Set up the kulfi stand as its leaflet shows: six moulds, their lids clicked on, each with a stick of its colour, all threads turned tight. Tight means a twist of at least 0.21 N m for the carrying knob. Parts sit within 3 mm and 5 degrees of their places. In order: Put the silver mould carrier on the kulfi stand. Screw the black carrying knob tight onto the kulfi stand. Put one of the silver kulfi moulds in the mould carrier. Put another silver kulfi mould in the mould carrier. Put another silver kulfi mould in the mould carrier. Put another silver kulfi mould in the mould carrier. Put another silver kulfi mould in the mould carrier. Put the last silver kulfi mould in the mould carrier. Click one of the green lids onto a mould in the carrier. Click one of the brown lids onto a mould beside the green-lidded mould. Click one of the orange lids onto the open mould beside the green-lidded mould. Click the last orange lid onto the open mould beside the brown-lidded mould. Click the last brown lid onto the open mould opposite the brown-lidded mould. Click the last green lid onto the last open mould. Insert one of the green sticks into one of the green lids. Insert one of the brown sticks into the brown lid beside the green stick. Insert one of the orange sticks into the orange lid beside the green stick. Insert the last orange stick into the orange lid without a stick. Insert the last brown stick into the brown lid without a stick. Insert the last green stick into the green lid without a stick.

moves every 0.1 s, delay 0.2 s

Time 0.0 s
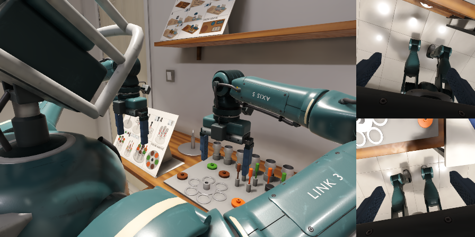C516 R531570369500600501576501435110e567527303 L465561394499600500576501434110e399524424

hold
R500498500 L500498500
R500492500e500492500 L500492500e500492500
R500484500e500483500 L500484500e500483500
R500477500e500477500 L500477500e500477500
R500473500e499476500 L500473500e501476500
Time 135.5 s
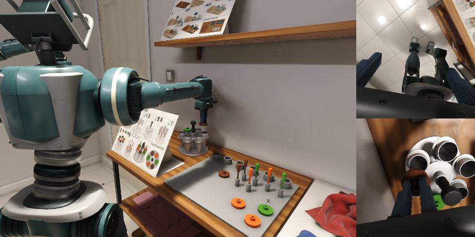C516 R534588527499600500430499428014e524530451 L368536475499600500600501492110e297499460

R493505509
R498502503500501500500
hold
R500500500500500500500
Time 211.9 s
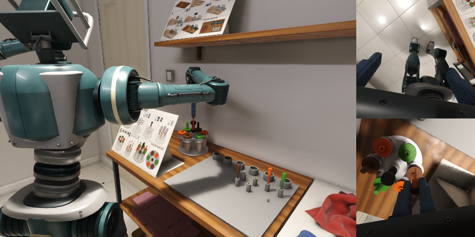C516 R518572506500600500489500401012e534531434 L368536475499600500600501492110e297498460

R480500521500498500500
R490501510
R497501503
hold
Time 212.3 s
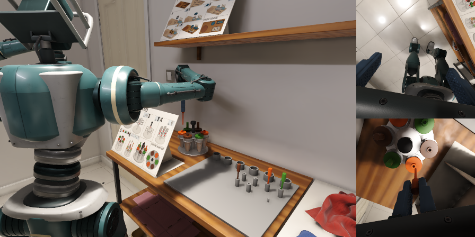C516 R506570520500600500493500400012e525530449 L368536475499600500600501492110e297498460

hold
R501508500
R501516500
R501518500501500499500
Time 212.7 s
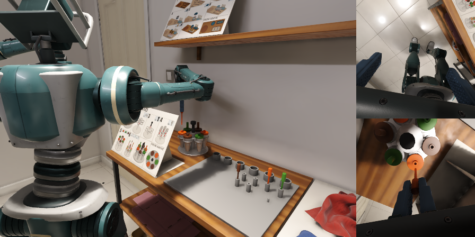C516 R505570521500600500494500400012e524530450 L368536475499600500600501492110e297498460

R500514500
R500512500
R500511500
R500511500
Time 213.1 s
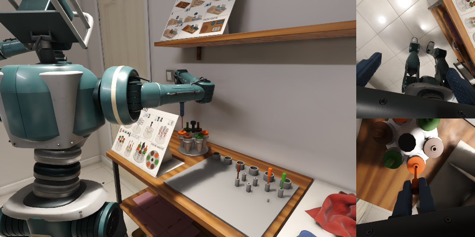C516 R505577521501600501494501400012e525533449 L368536475499600500600501492110e297498460

R500513500
R500520500
R500525500
R500527500
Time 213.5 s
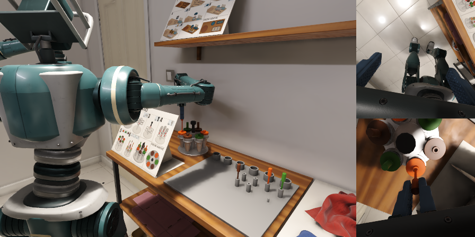C516 R505582521501600501494501400012e525534449 L368536475499600500600501492110e297498460

R500525500
R500520500
R500513500
R500506500
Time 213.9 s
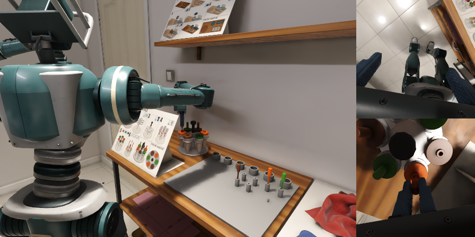C516 R505592521501600501494501400012e525538448 L368536475499600500600501492110e297498460

hold
R500500500
hold
R500500500500500500515
hold
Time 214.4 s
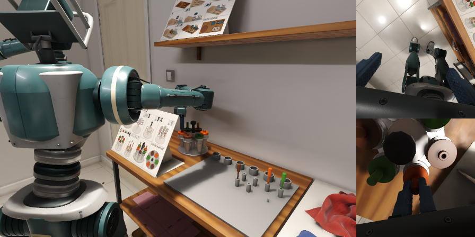C516 R505596521501600501494501400012e525540448 L368536475499600500600501492110e297498460

hold
hold
hold
hold
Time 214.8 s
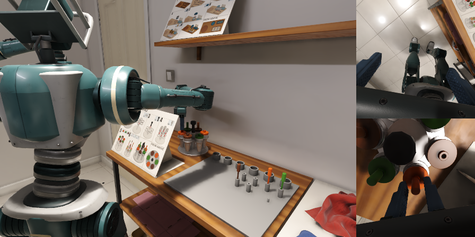C516 R505596521501600501494501400027e525540448 L368536475499600500600501492110e297498460

R500488500
R501477498
R504475492
R510481482
R519487470499499500500
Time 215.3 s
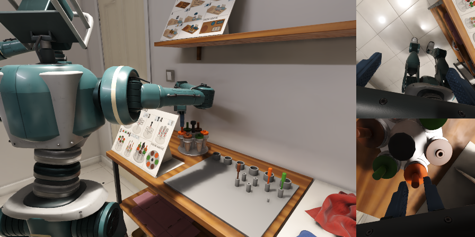C516 R505590520501600501494501400027e525538448 L368536475499600500600501492110e297498460

R528492459
R533496454500499501500
R535499454500499501500
R536501456499498500500
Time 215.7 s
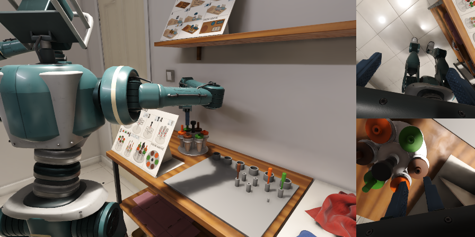C516 R514585506501600501495501400027e532535437 L368536475499600500600501492110e297498460

R536502457
R537503457
R538504456500499501500
R538504457500498501500
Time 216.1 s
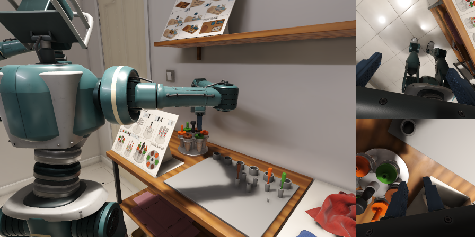C516 R528585487501600501497501400027e540532415 L368536475499600500600501492110e297498460

R539503458
R539503459499499500500
R540503459499499500500e496491464
R540504459e494493465
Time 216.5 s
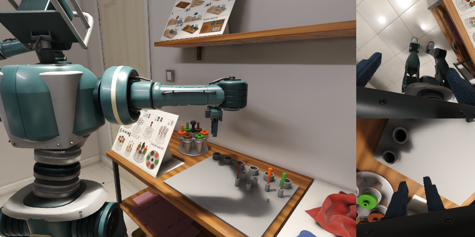C516 R544587468500600501499501400027e540527395 L368536475499600500600501492110e297498460

R540504459500499500500
R540504459500498500500
R540504459
R541504459500499499500
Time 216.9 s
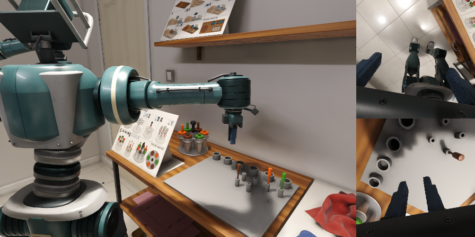C516 R560589450500600500501500400027e538523381 L368536475499600500600501492110e297498460

R540505460
R540505461499499500500e495501488
R538506463499498500500
R530507471
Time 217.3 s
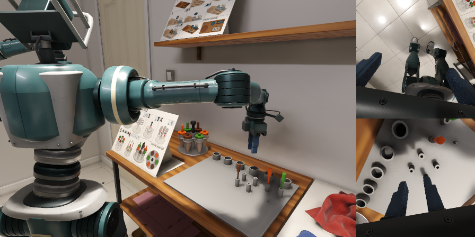C516 R577591432500600500502500400027e534520373 L368536475499600500600501492110e297498460

R520507480
R510505490
hold
hold
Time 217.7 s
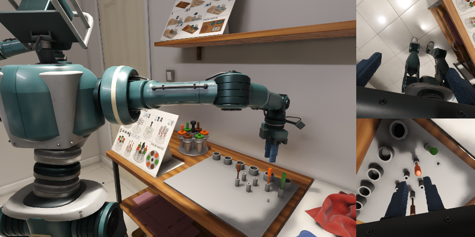C516 R588593421500600500504500400027e534521372 L368536475499600500600501492110e297498460

hold
hold
R500511499502500500500
R500521498503500501500
